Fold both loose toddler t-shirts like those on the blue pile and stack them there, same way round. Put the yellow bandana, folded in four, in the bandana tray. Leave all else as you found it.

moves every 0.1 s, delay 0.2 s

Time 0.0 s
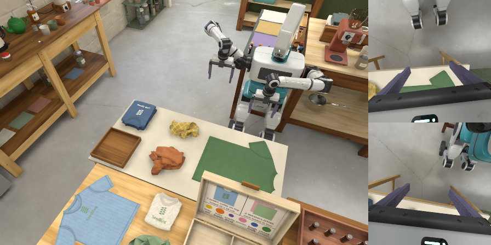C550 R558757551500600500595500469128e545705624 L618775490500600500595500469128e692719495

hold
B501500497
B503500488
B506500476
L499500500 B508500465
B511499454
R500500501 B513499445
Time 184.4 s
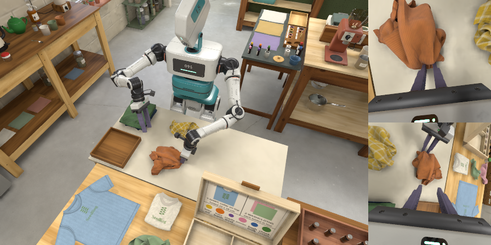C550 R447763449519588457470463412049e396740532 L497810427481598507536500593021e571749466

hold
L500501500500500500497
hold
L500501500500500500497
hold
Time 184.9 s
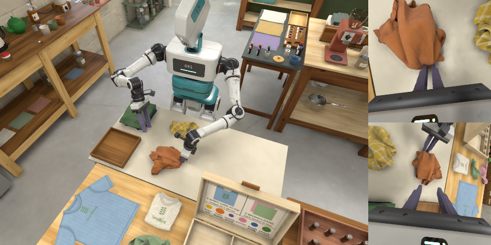C550 R447763449519588457470463412049e396740532 L497810427481598507536500593013e571749466

L500501500500500500497
hold
hold
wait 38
R499498501 L508499497500500501497
R498495502 L515496495499500502500
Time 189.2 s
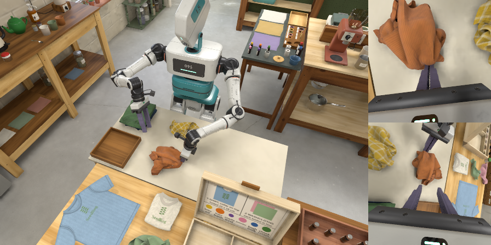C550 R447763449519588457470463412049e396740532 L497810427480598507536500593004e571749466

R497492504 L522487493499500503500
R497490506 L524479494498500503506
R497490506501500499500 L520472495498500504500
R498491506502500496500 L515470497497500504500
R499493506503501491500 L509469498495501504500
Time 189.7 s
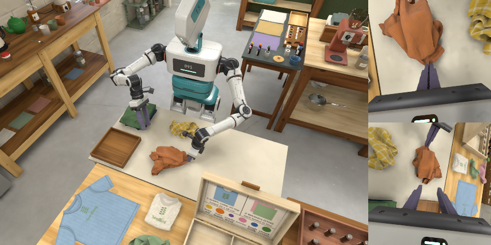C550 R445759451519588457470463412049e395738533 L507803425476597505536504593003e581747466

R501494506505502487500 L505469498493501504500
R502495505506502486500 L503467499493500505500
R502494505506501486500 L503464499493500505500
R502494505506501486500 L503462500493500504500e511491501
R502495506505501487500 L502462500494500504500e508493501
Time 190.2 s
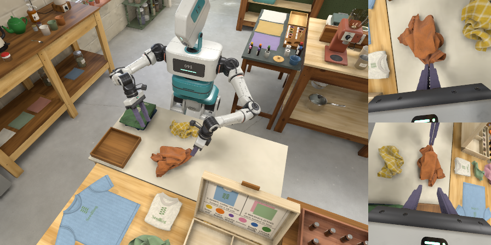C550 R445756453533587462463475410049e394739535 L511787424469595495535516592003e592743468

R502495505505502488500 L501463500494501504500e507490500
R502494505505502488500 L501462500494501504500
R502495505503501489500 L500461501493500504500
R501494504501502490500 L500461501493500504500
R501494504498502491500 L499462500493501505500
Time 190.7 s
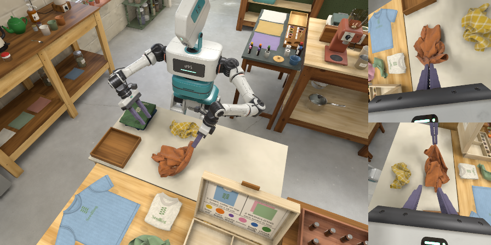C550 R446753456553579470457495410049e393741536 L512767424462591484534530589003e597737468

R501494503496503491500 L497461500493501505500
R501495503496503492500 L496461501492501505500
R500495503496502492500 L496461501492501504500
R500494503496502493500 L496462501492501504500
R500494503496503493500 L495462501493501505500
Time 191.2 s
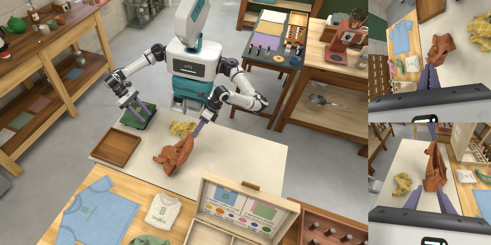C550 R447749459565567464452500412049e391746543 L510743424453583470532547582003e599731468

R500494503496503493500 L495461502493501505500
R500495503496502493500 L495461502493501504500
R501494503495502492500 L495461501493501504500
R501494503496503492500 L496461501493501505500
R501494503496503493500 L497461502493501504500
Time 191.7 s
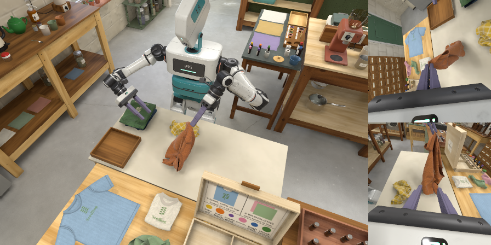C550 R447746460572554456448500415049e389751550 L508722425446575461529560574003e598723467

R502494502496502494500 L498461502493500504500
R502495503495501494500 L498461502493500504500
R502495503495502494500 L498461501493501504500
R502494503496502493500 L498461502493501503500
R502494503496501493500 L498461502494501503500
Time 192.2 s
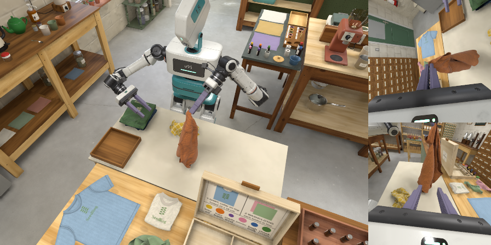C550 R448743462576541449444499417049e389756558 L507700426441565452525571565003e595715466

R501495502495502494500 L498461502494501503500
R501494502495502494500 L499461502494501504500
R502494503496501494500 L499461503493501504500
R502494503496502494500 L499461503493501503500
R502494503496502494500 L499461502494500503500
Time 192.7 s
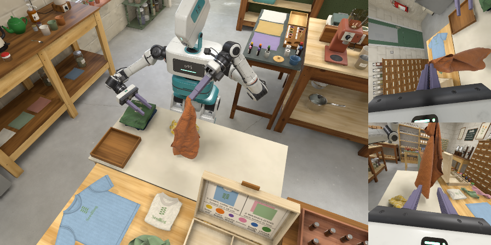C550 R448740463578527443441499419049e390761564 L506679427436555447522580556003e591705467

R501494503496502494500 L500462502494500504500
R500495502496501495500 L500469502495501503500
R501497501497501497500 L500478502496501502500
R500499500 L500488501
L500496500
